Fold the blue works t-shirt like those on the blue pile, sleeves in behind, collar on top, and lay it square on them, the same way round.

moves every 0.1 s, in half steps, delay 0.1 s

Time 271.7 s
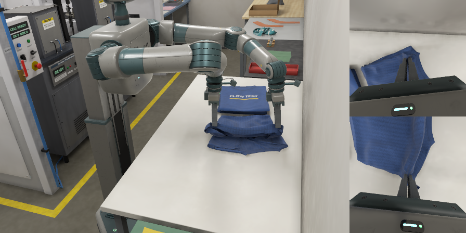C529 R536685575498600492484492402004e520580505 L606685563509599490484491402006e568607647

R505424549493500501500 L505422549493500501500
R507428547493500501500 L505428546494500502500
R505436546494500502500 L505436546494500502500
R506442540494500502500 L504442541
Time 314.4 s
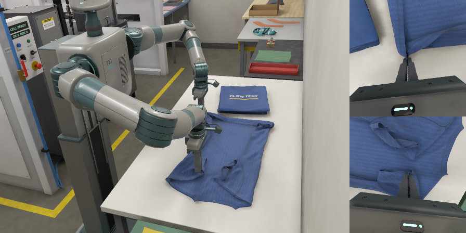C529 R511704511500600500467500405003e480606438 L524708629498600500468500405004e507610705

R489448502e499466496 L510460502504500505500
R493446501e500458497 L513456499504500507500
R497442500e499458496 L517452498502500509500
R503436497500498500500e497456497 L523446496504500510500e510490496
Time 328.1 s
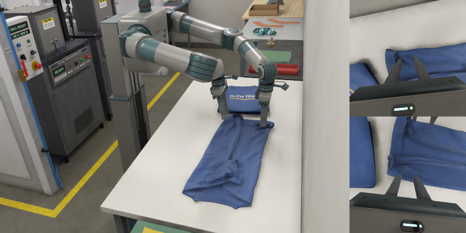C529 R552698603518598493465500406042e518602532 L595698581500600500465500406043e567615661

hold
R498498504
R500498506 L498498507
hold
L500498506
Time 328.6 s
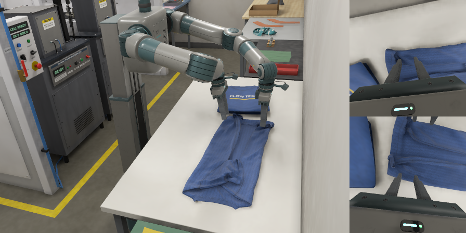C529 R552698604518598493465500406042e519602532 L595698582500600500465500406043e568615662

hold
hold
hold
R498508501 L498508504
R498520501 L500520503
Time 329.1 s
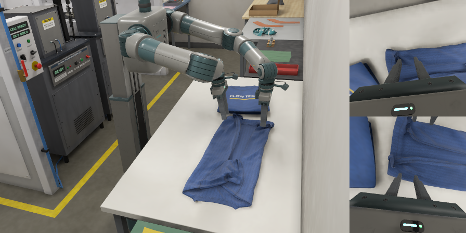C529 R552698604518598493465500406042e519602532 L595698582500600500465500406043e568615661

R500534500 L500532503
R500540500e502528506 L501538502
R502538499e502526506 L500538503
R500532500e501522504 L501532504
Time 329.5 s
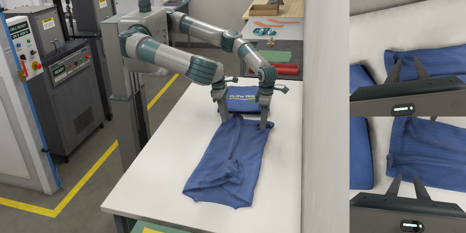C529 R553704603517598493465500406042e519606533 L596704582500600500465500406043e565619660

R500520500e500516503 L500518503
Re499504498 L498508504
hold
R500498503
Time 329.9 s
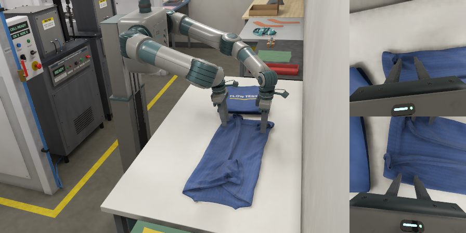C529 R553708603517598493465500406042e519608533 L596708582500600500465500406043e565621659

hold
hold
hold
R497500503 L500498503
R497504503 L498502501
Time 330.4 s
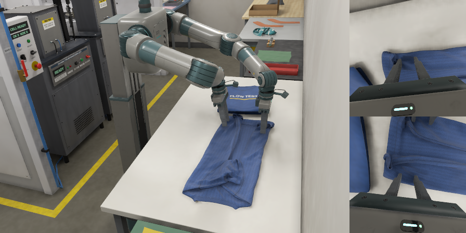C529 R553708603518598493465500406042e519608533 L596708582500600500465500406043e565621659

R497508503 L497506503
R500510503 L497510503
R500510503 L498510504
R500510503 L498510504
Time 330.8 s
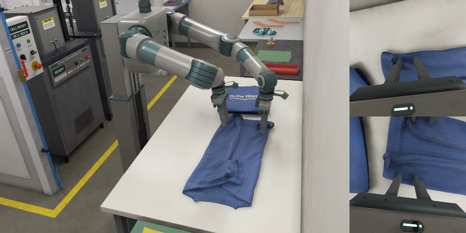C529 R553709603518598493465500406042e519609533 L596710582500600500465500406043e564622658

R498510501 L498508504
R498510501 L498508504
R498510501 L498508504
R500510503 L498510504
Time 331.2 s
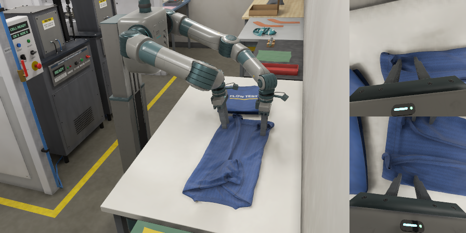C529 R553712603517598493465500406042e519611533 L596712582500600500465500406043e563623658

R498510504 L498510504
R498510504 L498510504
R498498501 L498496504
hold
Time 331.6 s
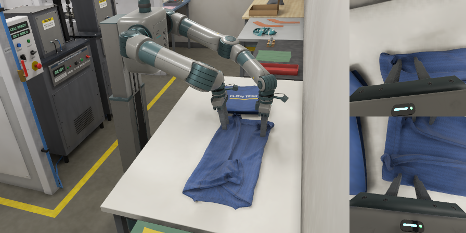C529 R553712603518598493465500406042e519612534 L596713582500600500465500406043e562624657

hold
hold
hold
hold
hold
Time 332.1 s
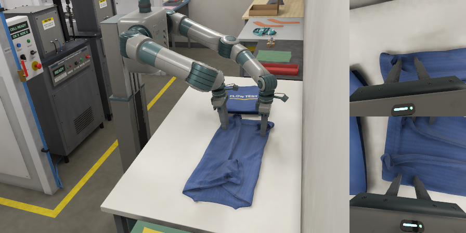C529 R553712603518598493465500406042e519612533 L596712582500600500465500406043e563623658

R500500503 L498500504
R500502503 L497502503
L497504503
L497506503
R500502503 L498504504
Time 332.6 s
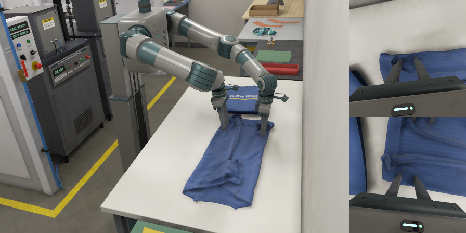C529 R553712603518598493465500406042e519612534 L596713582500600500465500406043e562624657

hold
R500504503
R500504503500500500493 L498502504500500500492
L498504507
R500502506500500500493 L498504507500500500490
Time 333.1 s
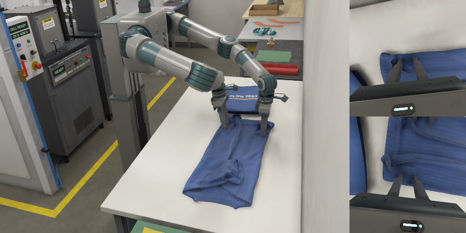C529 R553712603518598494465500406036e519612534 L596713582500600500465500406036e562624657

R501502507 L498502510
R502504509500500500493 L498502510500500500495
R502504509 L499504511
R501502507499500498494 L502504511500500500492
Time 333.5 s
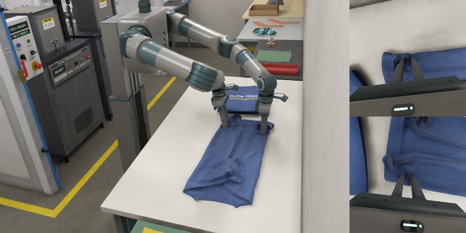C529 R553712604518598494465500406022e519612534 L596713582500600500465500406024e563624659

R499502508 L502504511
R499504508500500500493 L501502513500500500494
R501504510 L501504513
R501504507500500500496 L501504513501500502495
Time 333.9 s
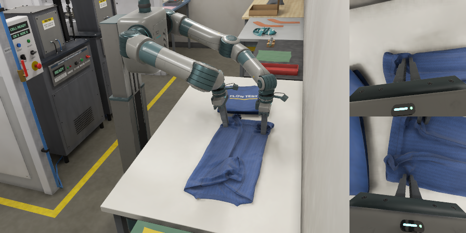C529 R554712605518598494465500406011e520613535 L597713584500600500465500406012e565624660

R501504507
R501504507 L499504511
hold
R501504507 L501504510
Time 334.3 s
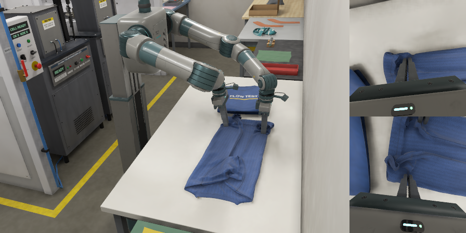C529 R554712606518598493465500406005e521613536 L597713584500600500465500406006e565624661

hold
L499504508
hold
hold
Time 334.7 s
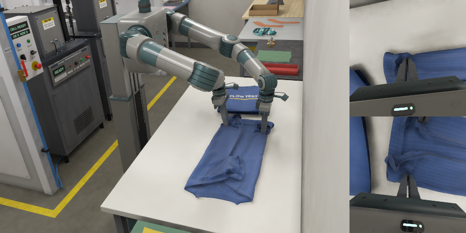C529 R554712606518598493465500406005e521613536 L597713585500600500465500406006e565624661

R498502504
hold
hold
R498504501
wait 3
R498492504 L499490508502500499500
R498480504503498500500 L501478510503498497500
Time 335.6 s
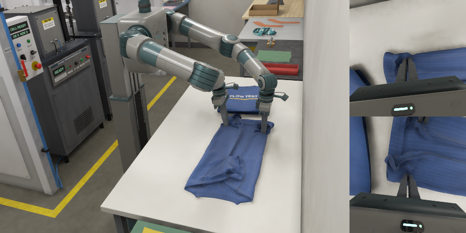C529 R554712606518598494465500406005e521613536 L597713585500600500465500406006e565623661

R500470506 L502468511
R501464507504496499500 L502462511504496499500
R501462507504496499495 L501458513506496498500
R502460509504498499500 L502458514506496498500
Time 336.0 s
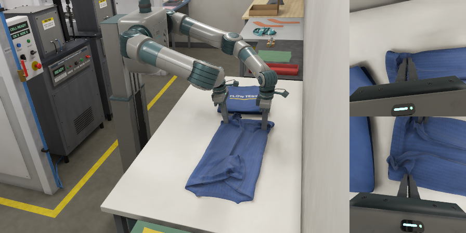C529 R555707607519598496467503406003e520610534 L598707587501600503467503406005e567620663

R502460509506498498500e494472490 L502458514506498498500
R504460510506496498500 L507456517506496498500
R505456512506494498500 L507454520506496498500
R506454513506494498500 L508452522507494499500
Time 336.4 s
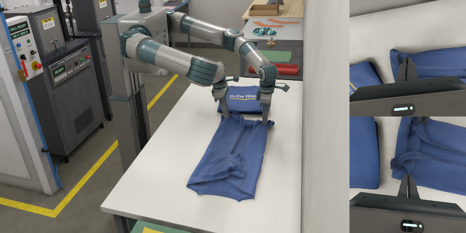C529 R555699609520598501469507405003e519605533 L599699589503600507469507405005e569615664

R507448517507496499500 L511448525507494499500
R509446519507496499500 L511444528507494499500
R511444522507494499500e497466497 L514442531507496499500e507480502
R514444525509494498500e500464500 L515442535509494498500e508468509
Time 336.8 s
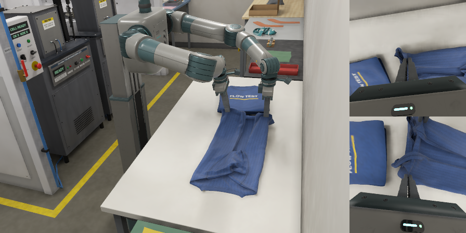C529 R557691611521598505471511405003e518600531 L601691593503599511472511405005e571609666

R515446529509492498500 L517446541509494498500
R515450532509492498500 L520450544509494495500
R516454537509492498500 L520456547509494498500
R516462539509494498500 L518462551507492499500
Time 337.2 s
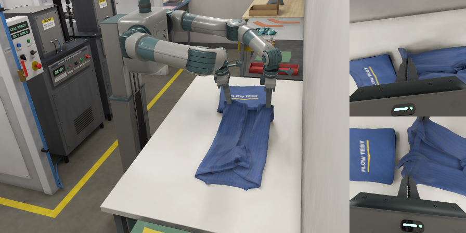C529 R560682616522597511476516404003e519594532 L605682599505599516476517404005e574603669

R517468546507494496500 L520466559507492499500
R516470555506494498500 L521468567506494498500
R517472565506492498500e533486535 L522470577506494498500
R517474571506492498500e538486544 L520474581506492500500
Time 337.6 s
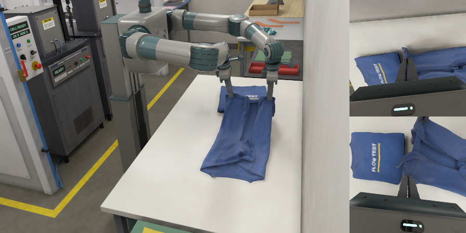C529 R563677625522596515480520404003e523592536 L608677610505598520480520404005e579599678

R518478575506492498500e538496544 L520476586506492500500
R515482575504494499500e541502549 L517482586506492500500
R511490576504494499500e542504554 L514488586504494499500
R511494576504494499500 L510494584503494500500
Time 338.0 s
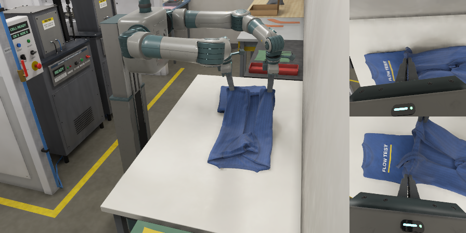C529 R566674637522596519484522404003e530591545 L612674625504597523484523404005e584597691

R506500577502494499500 L508498586
R503506577 L507504584500496500500
R503510577497496500500 L506508583498496501500
R504512574 L504512581
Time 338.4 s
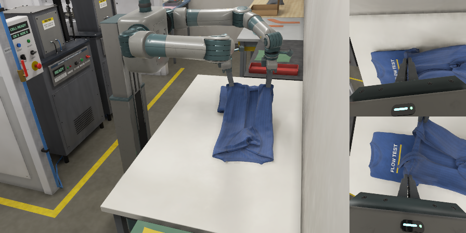C529 R567675651522596519486523404003e537593556 L613674639504597523487523404005e587596705

R502514572497496500500 L502516578498498501500
R501516568e532508567 L501516571497498500500
R499518562497498500500e530508567 L500518564496498501500
R499520557497498500500 L499520557496498501500
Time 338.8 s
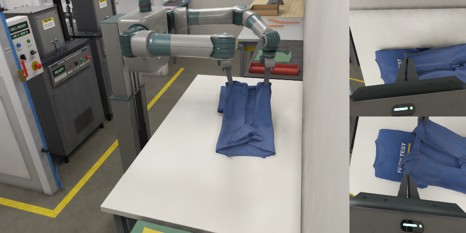C529 R568678664521596518488520403003e543594569 L614678653503598520488521403005e589597719

R497526551494500500500 L498526552494498502500
R498530547494500500500 L498530547493500501500
R497536542493500501500 L499534541493500501500
R497538540493500501500 L496538538493502501500
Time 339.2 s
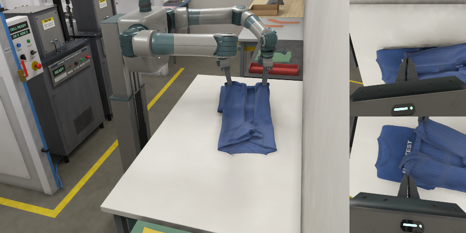C529 R568683671521597514488517402003e547598580 L614683661502599517488517402005e588600730

R498540537493502501500 L496540532
R496540532494502500500 L495538531493502501500
R498538528494502500500 L497536527
R497536527494500500500 L497536527493500501500
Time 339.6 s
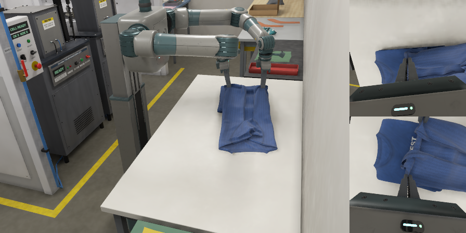C529 R568691678520597510487513402003e549602589 L614690667502599513487513402005e587604737

R498532525494500500500 L498534523494500500500
R498530523493500501500 L497530521493500501500
R497530521493500501500 L497530518493500501500
R497530518492500499500e504512541 L499528517491500502500
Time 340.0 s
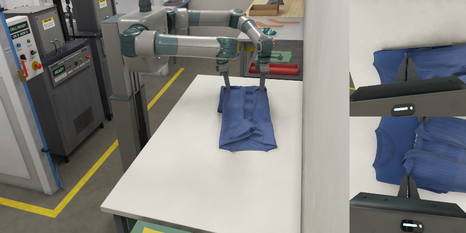C529 R568697682519598506486509401003e550606597 L614696671501600509487509401005e586608743

R496528517492500499500 L499528514490502501500
R498526513492500499500 L498526515
R498518510 L498518510494500500500
hold
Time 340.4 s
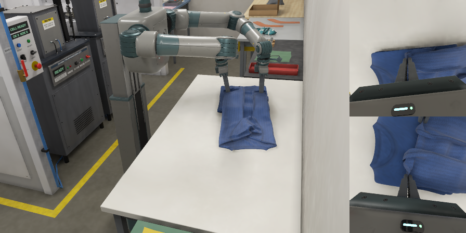C529 R568701685520598501486504401003e551608604 L614701673501600504486504401005e585611748

R499502498500500500500
L496502498
hold
hold
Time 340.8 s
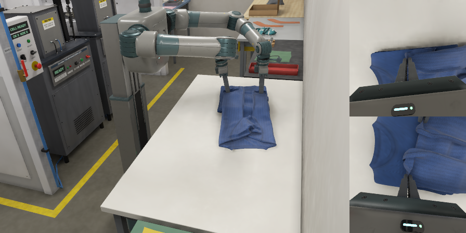C529 R568702685519598501486503401003e551608604 L614701673501600503487503401005e585611748

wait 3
R498490494504500499500 L496490493506500500500
R496478490510500499500 L495478488510500499500
R495464483513500499500 L494466481514500498500
R494456478514500498500 L494456478516500497500
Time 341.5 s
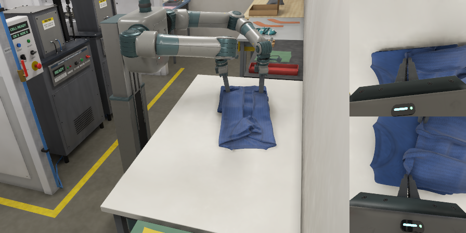C529 R568700684520598504486507401003e550607599 L614699673501600507487507401005e586609745

R493450474516500497500 L493448474516500497500
R492446473519500497500 L492444473519500497500
R492442467521500497500 L492442467521500497500
R491440463521500497500e479478409 L491440463521500497500
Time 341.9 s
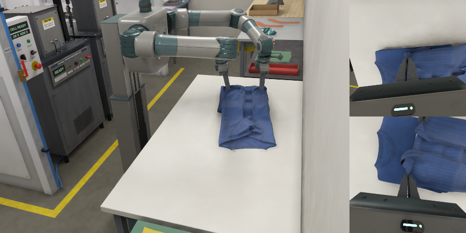C529 R567691680521597513486517402003e549604587 L613691668503599517487517402005e588604735

R493442461521500497500 L490440461521500497500
R492444464520500499500 L490442464520500496500
R492448470519500497500 L491448468519500497500
R492452473516500497500 L495452473516500497500
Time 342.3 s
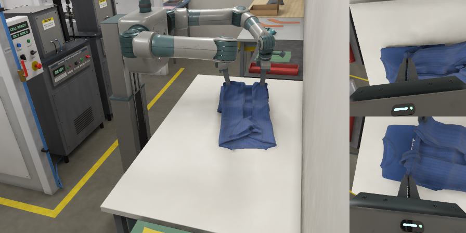C529 R566681673523594525486529405003e545600572 L612681662504596529487529405005e589598722

R493458477514498498500 L493458477514500498500
R494466481510498499500 L494464481511500498500
R495476488507500499500 L495476486
hold
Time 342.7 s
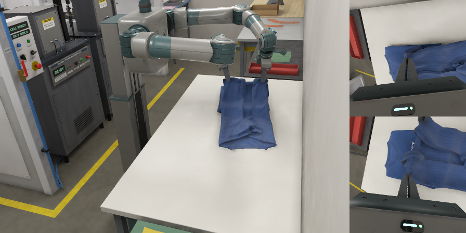C529 R565674669524591533487537408003e541599564 L611674657505593537488537408005e588595714

hold
hold
hold
hold
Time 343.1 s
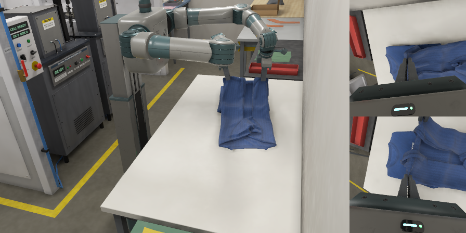C529 R565673669524591533487537408003e541599563 L611673657505593537487537408005e588595714

R497500497 L496498498
hold
R497500497
hold
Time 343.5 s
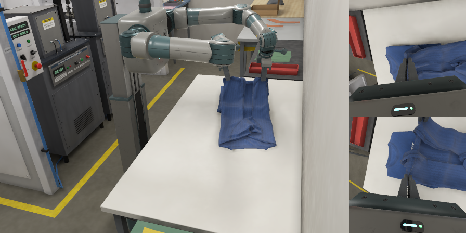C529 R565674668524591533487537408003e541599563 L611673657505593537487537408005e588595713

hold
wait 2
L499498498
hold
hold
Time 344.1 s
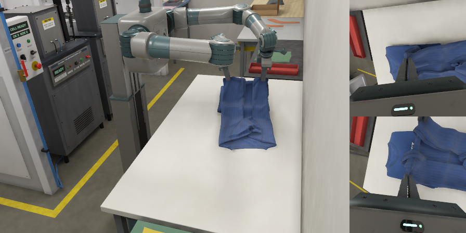C529 R565674668524591533487537408003e541599563 L611673657505593537487537408005e588595713

hold
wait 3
R497510500 L497510500
R496522498e499512498 L496524498
R496534495 L496536495
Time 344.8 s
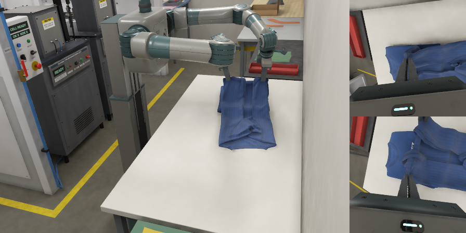C529 R565675668524591533487537408003e541600563 L611674657505593537487537408005e588596713

R496538490 L498538491
R495542486 L497540487
R494544481500500500500 L494542481
R492542473498500501500 L491542471
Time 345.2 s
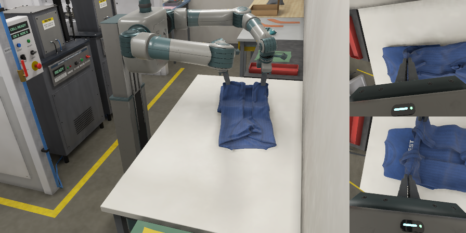C529 R565682666524591533487537408003e539605561 L611682655505593537487537408005e588600710

R491542463496500501500 L491540463497500500500
R489540451e480514467 L490540453494500500500
R488538447494500500500 L489538448493500501500
R489534448493500501500 L488534447492502499500
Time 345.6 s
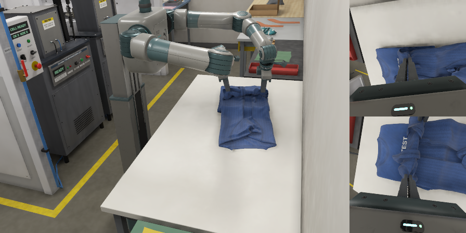C529 R564690658524592531487535407003e536608556 L610690647505594535487535407005e587605703

R488534452491500502500 L489534451492502499500
R490530458491500502500 L492530457492500499500
R491526463491500502500 L491526463490500501500
R492522467493500501500 L492522467
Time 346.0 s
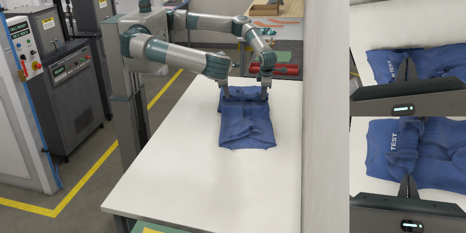C529 R562696650523594527486530406003e534610552 L608696639505595531487531406005e585609698

R493518471493500501500 L493518471493500501500
R494512481 L494510481494500500500
L496504493
hold
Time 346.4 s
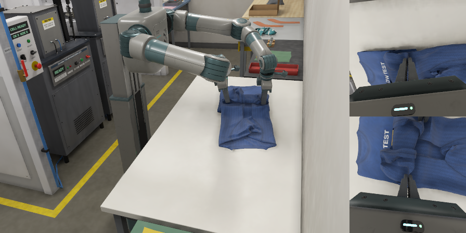C529 R562699646522594524486528405003e533611550 L608698635504596528487528405005e584611696

hold
hold
hold
R497500500500500500513 L497498500500500500511
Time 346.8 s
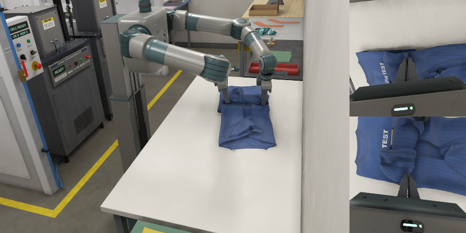C529 R562699646522595524486527405003e533611550 L608698635505596527487528405005e584611696

R497498497500500500526 L499498498500500500525
L499496498
R499492498499498498506 L499492498500500500506
R499482498e503480500 L496482498498500501500
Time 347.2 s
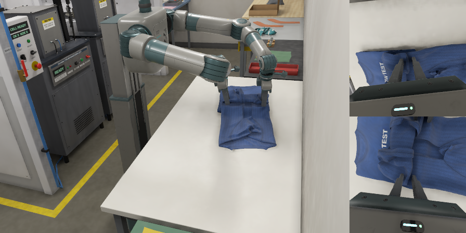C529 R561699646522595524486527405035e532611550 L608698634504596527487528405036e584611696

R499470498494500500500 L497470497496500501500
R497452500489500502500 L497452500489500502500
R498442507484500503500 L500440506483500502500
R503442524481502503500 L504442523481502503500
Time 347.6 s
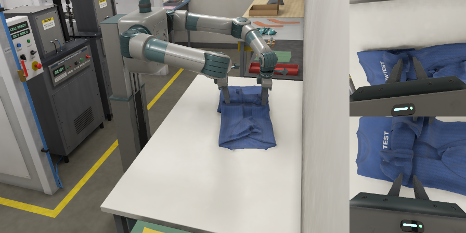C529 R562693645522595520486524404035e535604553 L608693634504597524487524404036e586607700

R505454546481504503500e548450583 L507454539481504503500
R511472565481504503500e554466604 L515472556483504505500
R516488576481502503500e552476617 L518486566483502505500
R517504583481500503500 L519502571483500505500e505506600
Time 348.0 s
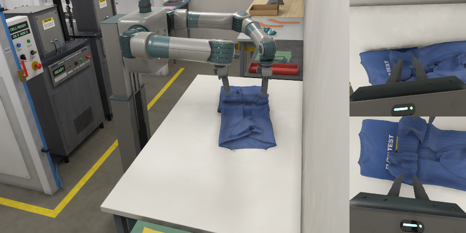C529 R563686653520597509484513402035e543596569 L609685641502599512484513402036e588604716

R516512582483500502500 L518512569484500503500e501508595
R511518567486500502500 L516518558486500502500
R507522547489500502500 L511522543489500502500
R503516524493500501500 L506516522493500501500
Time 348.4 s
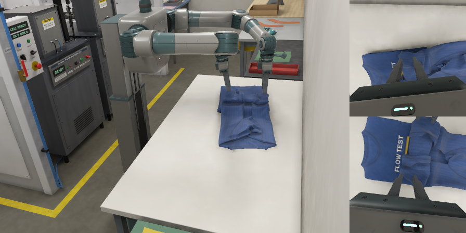C529 R566688667519598499484502401035e549597588 L613688652501600503484503401036e588606732

hold
hold
hold
hold
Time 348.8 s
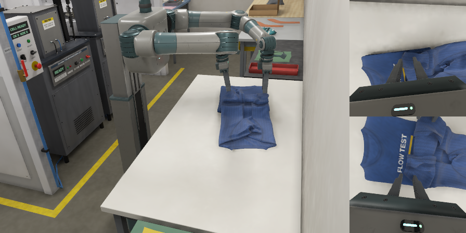C529 R566690669518598497484500401035e550598591 L614690654500600500484500401036e588607734

R496510490 L496510498
R497520479 L496520495
R496530469 L496530490
R495528467 L497528487
